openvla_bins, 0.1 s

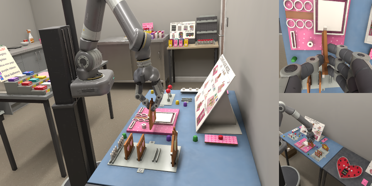R 54 49 1030, 19 93 30, 94 -9 -32, 2, tips 0 -14 175, 30 11 178, 0 11 178, -30 11 178. Base. Camera 546, -9 -93 -34

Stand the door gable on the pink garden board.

127 121 145 128 128 128 0 128 128 128 128 128 128 128 128 128 128 128 128 128 128 128
